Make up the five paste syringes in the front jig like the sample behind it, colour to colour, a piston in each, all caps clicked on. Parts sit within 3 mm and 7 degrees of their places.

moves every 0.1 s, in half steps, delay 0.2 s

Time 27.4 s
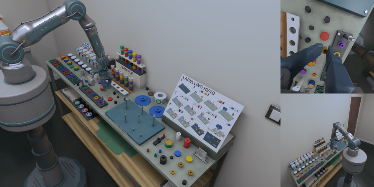C537 R431737577501600501425501434014e405582561

R441546491
R473538495
R491518498
hold
hold
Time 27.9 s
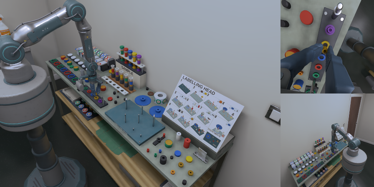C537 R417746575500600500425501434014e405588566

R499510499
R500522500
R499526499
R499520499
R496514499
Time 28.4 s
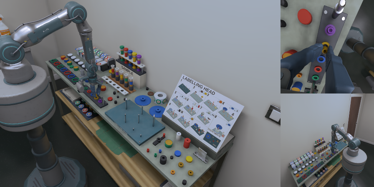C537 R418751575500600500425500434014e406592567

R497510500
hold
R499498499
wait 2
R496498499500500500513
hold
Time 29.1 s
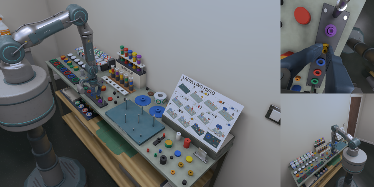C537 R418752575500600500425500434014e407594567

hold
hold
R499480499500502500500
R498452496500504500500
R506420481500508500500
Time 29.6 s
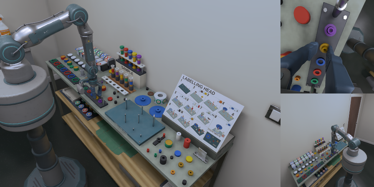C537 R417751575500600500424500435027e406593567

R521400460500516500500
R542404434500524500500
R561428408500530500500
R573460392500532500500
R575484384499534502500
